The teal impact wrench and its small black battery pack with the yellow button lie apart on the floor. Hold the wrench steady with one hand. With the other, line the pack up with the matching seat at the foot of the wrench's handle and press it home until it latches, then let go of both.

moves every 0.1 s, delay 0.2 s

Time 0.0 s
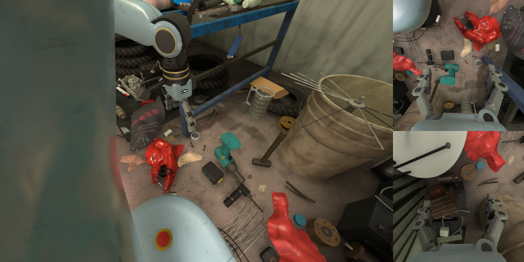C549 R643598255499600500445500584104e577536211 L487576333500600500445500584104e413491344 E557550

hold
L502501501500497500500
L506502503500492500500
R500499500 L513506506500485500500
L522511509501478500500
L531516510500473500500
L537518511500470500500
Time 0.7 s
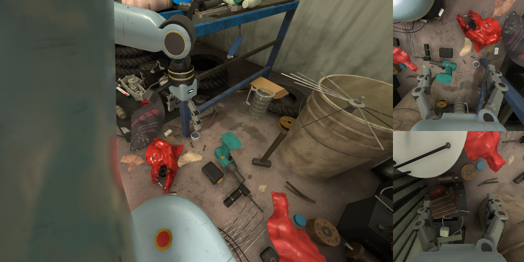C549 R643598255499600500445500584104e577536211 L494580336500600500425500566104e414511331 E557550

L540519511500468500500
L541520511501467500500
L541521511501467500500
L542522511501468500500
L543523511501468500500
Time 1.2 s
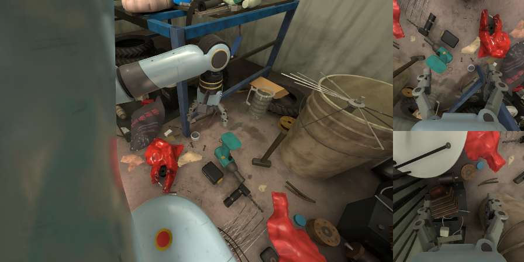C549 R643598255500600500445500584104e577536211 L514590342500600499402500518104e441542310 E557550

L544523511501468500500
L540521511501470500500
L534517510501474500500
L524512508501480500500
L515508505501486499500
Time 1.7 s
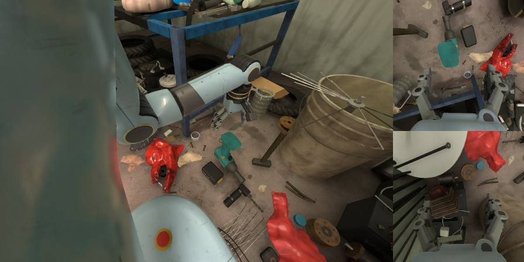C549 R643598255500600500445500584104e577536211 L537602348499600499408499460104e469548304 E557550

L507504503501492499500
hold
hold
hold
hold
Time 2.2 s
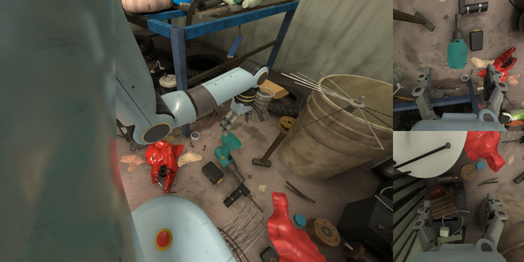C549 R643598255499600500445500584104e577536211 L539604349500600500413500451104e473548304 E557550

R500499500
R500498500 L499503500
Re499509500 L499508499e500508500
R500498500e499517500 L499513499500500501500e500514500
Re499522500 L499516499e500518501
Re501521501 L500515500e499518501
R500500500e501521501 L500516500e499518502
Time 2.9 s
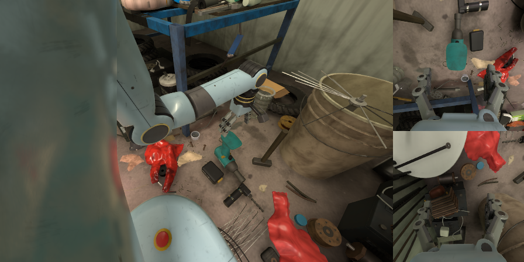C549 R645598253499600500445500584104e579542210 L541609347499600500413499452104e475554303 E557550

Re501519501 L501514501e499517502
R500500500e501515501 L501511501e499514502
R500500500e501510501 L501506501e500509501
L501501501500500499500
hold
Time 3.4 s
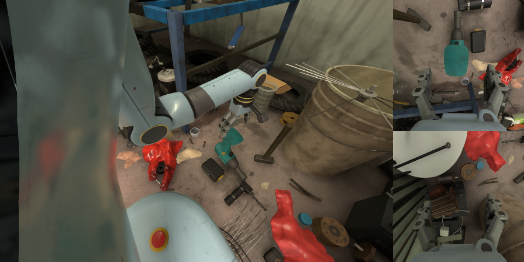C550 R642588253500600500445500584104e576541209 L538606347499600500413499452104e472552303 E557550

hold
hold
hold
E473500
hold
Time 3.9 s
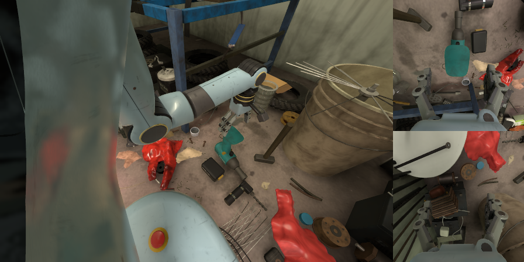C550 R640589251499600500445500584104e575542208 L537607346500600500412500452104e470552303 E557550

hold
hold
hold
hold
L500504500
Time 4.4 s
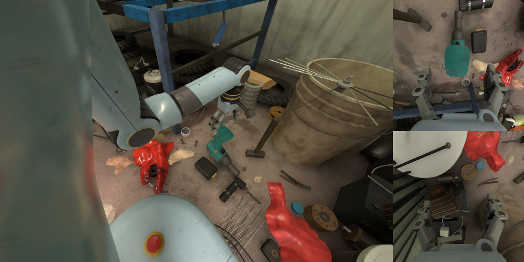C550 R638589264499600500438500579104e576542215 L526607349500600500417500444104e464552300 E552550

L501510501
L502518502
L502523502501499500496
L501525502
L501523501500500500494
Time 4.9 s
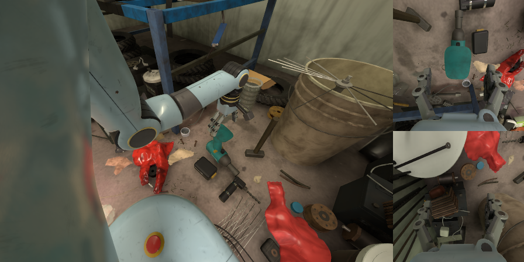C550 R638589265499600500438500578104e576542216 L526613350500600500417500444104e465552299 E552550

L501520500
L500516500
L499511500
L500507500
L500504500
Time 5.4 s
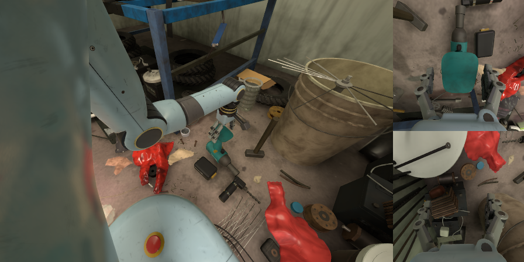C550 R638589265499600500438500578104e576542216 L527624350500600500418500443097e467552299 E552550

L500501500501500500497
L499499500501500500497
L499499500500500500500
hold
hold
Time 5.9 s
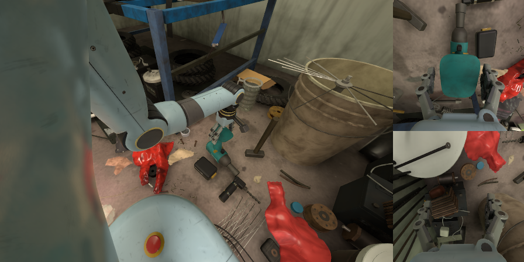C550 R638589265499600500438500578104e576542216 L527626350500600501418500443094e467552299 E552550

hold
L500499500500500500460
L500499500500500500460
L500500500500500500460
L500500500500500500460
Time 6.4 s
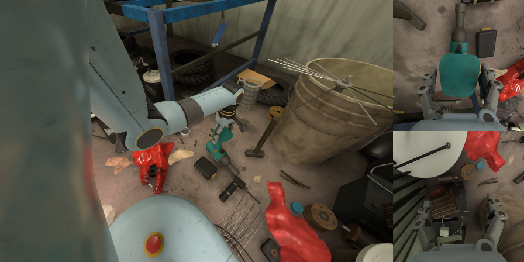C550 R638589265499600500438500578104e576542216 L527626350500600500418500443076e467552299 E552550

L500500500500500500490
L501500500500500500490
L500500500500500500490
hold
hold
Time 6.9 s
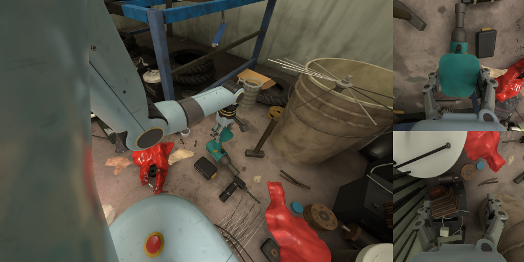C550 R638589265499600500438500578104e576542216 L527626350500600500418500443065e468552299 E552550

hold
L500492500
L500483499500501500500
L503469500500506499500
R499499500 L505462498500512497500
R496500501501502502500 L508462495499520496500
R493499502503505504500 L511469490498527496500
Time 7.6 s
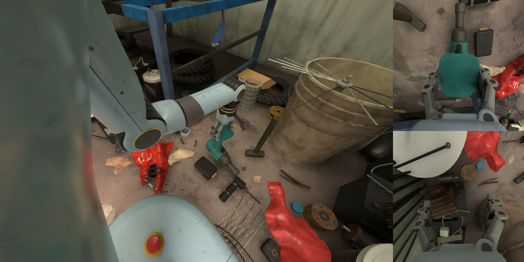C550 R638589265499600500438500578104e576541216 L527618350500600500414499449065e466552299 E552550

R486499505504509506500 L513478487498530495500
R478501509505512509500 L513485485498530494500
R470502513507515512500 L512487484498530494500
R464502516507517515500 L511488483499530494500
R462504517506518516500 L511489482499530493500
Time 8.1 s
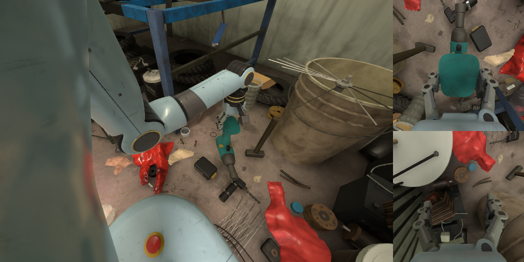C550 R630589268489599507451488586104e574543214 L533607343506600495400506498065e467553296 E552550

R462505518505518517497 L511489482499530493500
R463506518505517517500 L510489481500530493500
R463507518504516518494 L510489481500529492500
R464508518503516519500 L509490481500529492500
R465509518503516519500 L509490481500530492500
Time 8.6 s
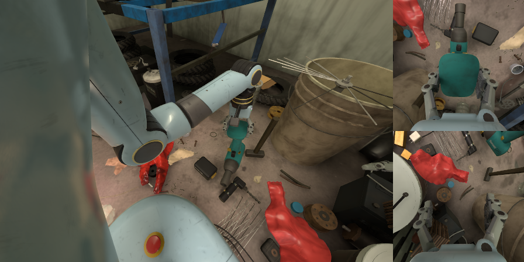C550 R610592278465591524488470595099e568546214 L538603334513599490417516553065e469554289 E552550

R466509517502515519500 L508491481501530492500
R466510517501515520495 L508491482501529491500
R465510518500514521500 L508491483502529491500
R465510517499513521500 L508492483502529491500
R465510516499512521500 L508493483502528490500
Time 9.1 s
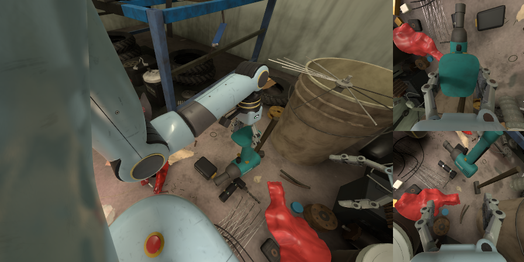C550 R591598287444573539527471592093e562547214 L543601324519597484461522590065e471554282 E552550

R465510516498511522495 L507494484502528489500
R467508515498510521500 L507495485503529490500
R471506513498509519500 L507496487504529490500
R476505509498507516500 L507497489503526490500
R482503507498505513495 L506498491503523491500
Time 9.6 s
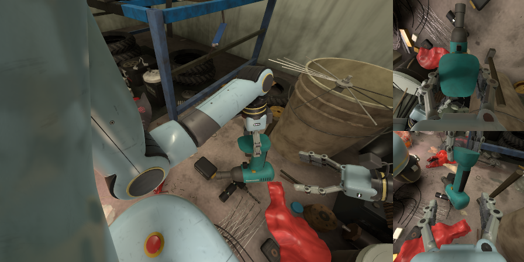C550 R573603296429549550553490584088e559547216 L547600315524595479518516597065e472553275 E552550

R489501504499503509500 L504498494504520493500
R493500502500501505500 L503498495503516495500
R497500501500501502500 L503497497501511496500
L502497499501508496500
R500499500500500500500
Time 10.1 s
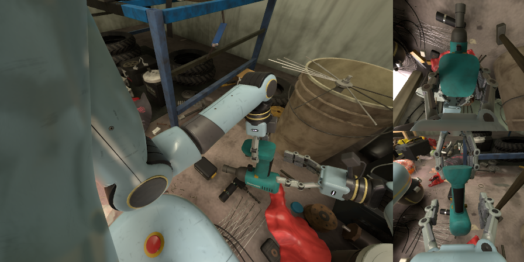C550 R565604299424537554559503581083e559547218 L550601311526594477555505583065e474553273 E552550

hold
hold
hold
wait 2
R500498499 L500495499
hold
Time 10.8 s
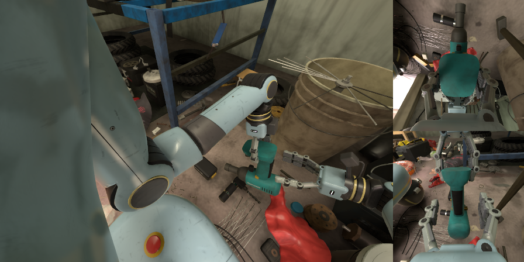C550 R565604299425537554559503580083e559547218 L550601311527594477559503581065e474553273 E552550

L500495499499501498500
hold
hold
R496501502
R492503504
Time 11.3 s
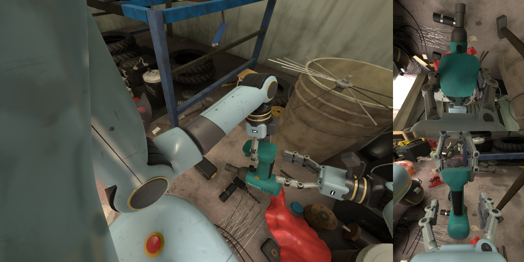C550 R565604299425537554559503580083e559547218 L550601311527593477560503580065e474553273 E552550

R487505507
R483507510500500499490
R481509511
R481509511500500499482
R483507511
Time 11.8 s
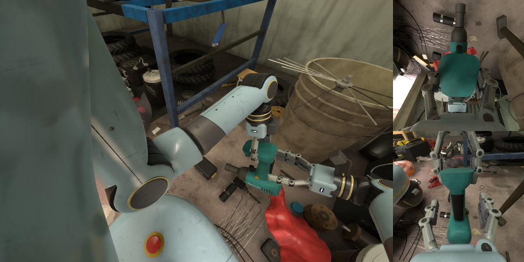C550 R559607303425537554559503580076e556546221 L550601311527593477560503580065e474553273 E552550

R487506510500500499491
R491504507
R494502504
hold
hold
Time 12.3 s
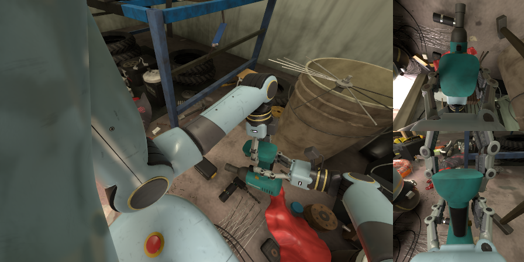C550 R552611308425538554559502581058e554545225 L550601311527593477560503580065e474553273 E552550

R500499500500500500460
R499499500500500500460
R500499500500500500460
R500499500500500500460
hold
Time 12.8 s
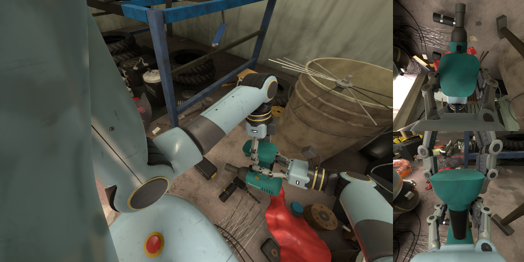C550 R551611308425538554559502580034e554545225 L550601311527593477560503580065e474553273 E552550

R500499499
hold
hold
L499495500499500499500
hold
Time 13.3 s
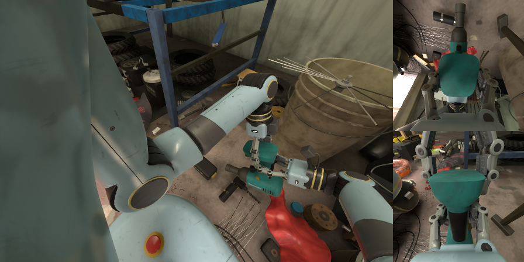C550 R551611308425538554560502580028e554545225 L551601310527593476560503580065e474553273 E552550

hold
L499496501
L499495500
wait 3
L499496500499500499528
L499499501500500500500
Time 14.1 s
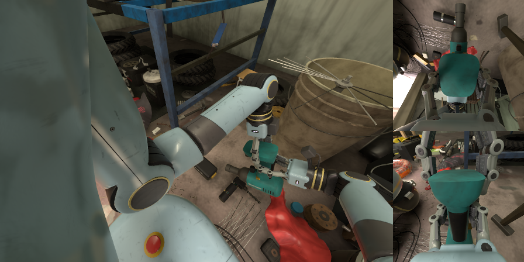C550 R551611308425538554559503580028e554545225 L551601310527593476559503580065e474553273 E552550

L499500502501500500500
L498502501
hold
hold
hold
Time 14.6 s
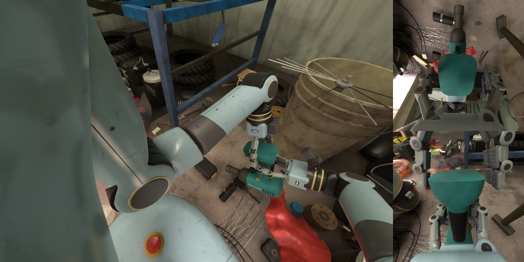C550 R551611308425538554559503581028e554544225 L551601311527593477559503580099e474553273 E552550

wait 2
L499499500
L499498500
L497493502
L493485504500500500503
L481481510502501501500
L467483517504502503500
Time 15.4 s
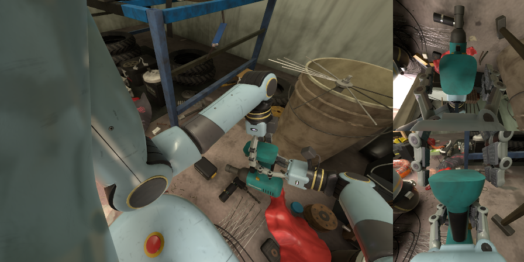C550 R551611308425537554559503581028e554544225 L549598312527593477559503581099e472553274 E552550

L455496520505503505500
L449514520506504506500
L451530518507504507500
L456540516507504508500
L464548514507505508500
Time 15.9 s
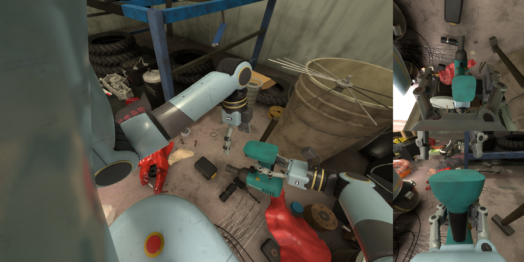C550 R551611308425537554559503580028e554544225 L526601322518597485564500577102e453553282 E552550

L472553511508504507500
L478555507507504506500
L483556505506503505500
L487552503505503504500
L491544502504502504500
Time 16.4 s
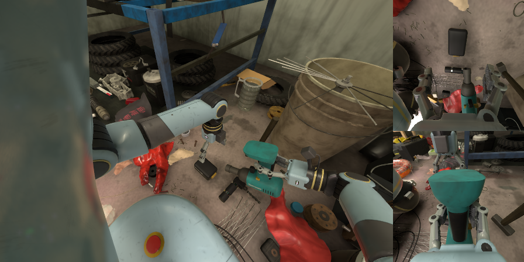C550 R551611308425538554559503580028e554544225 L512630327505600495569500572102e449552282 E552550

L494533502504501503500
L497523500503501502500
L499513500
hold
hold
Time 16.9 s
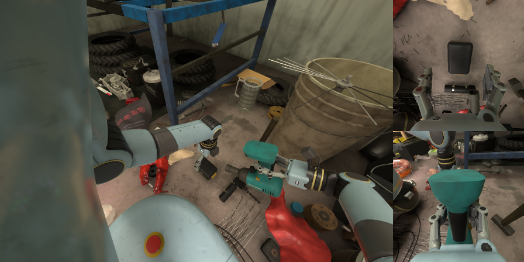C550 R551611308425537554559503580028e554544225 L508646328500600500571500570102e454553282 E552550

L500500500
L500505500
L501510500
L501518501
L501525502501501499500
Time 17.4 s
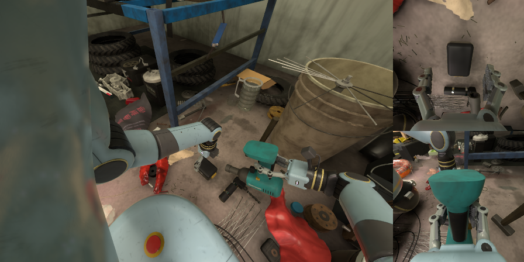C550 R551611308425537554559503580028e554544225 L508650328500600500571500571102e455553283 E552550

L500527502
L500524501
L500521500
L500518500
L501512500
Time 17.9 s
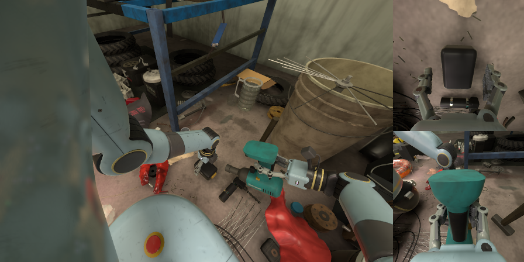C550 R551611308425538554559503580028e554544225 L508663329500600500571500570102e463554288 E552550

L501507500
hold
L500500500
hold
hold
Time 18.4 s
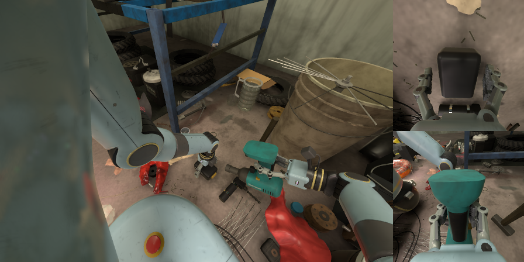C550 R551611308425537554559503581028e554544225 L508667329500600501571499570102e467554290 E552550

L500499500500500500460
L500499500500500500460
L500499500500500500460
L500499500500500500460
L500499501500500500460
L500499500500500500490
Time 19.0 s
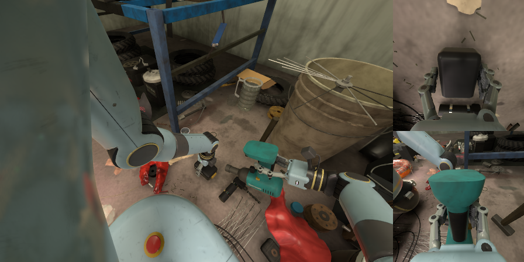C550 R551611308425537554559503581028e554544225 L508667329500600501571499570078e467554290 E552550

L500499500500500500490
L500499500500500500490
hold
hold
L500491501500496500500
L498482503500492500500
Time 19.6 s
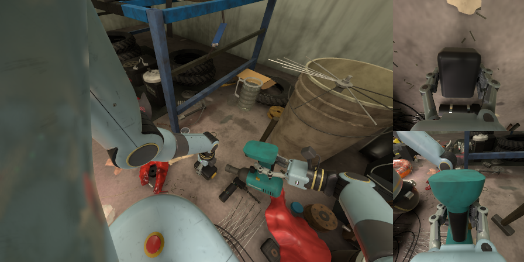C550 R551611308425537554559503580028e554544225 L508667329500600500571500570075e466554290 E552550

L493474506500484500500
L489468507500475500500
L487466509500471499500
L487467509499469499500
L488469508497469499500
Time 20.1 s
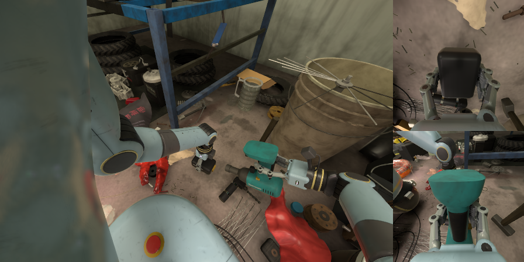C550 R551611308425537554559503581028e555544225 L504653332501600501543499590075e454553286 E552550

L490469506497469498500
L492469504497469498500
L495470502496468498500
L498470501496468499500
L500469499496469499500
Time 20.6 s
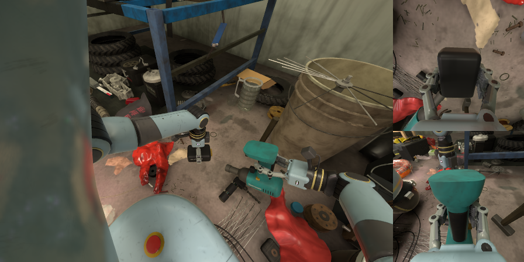C550 R551611308425537554559503581028e555544225 L499637334505600496484504599075e440550288 E552550

L503469497495469499500
L506469496494469499500
L509469495494469499500
L512469493494469499500
L515469492494469500500
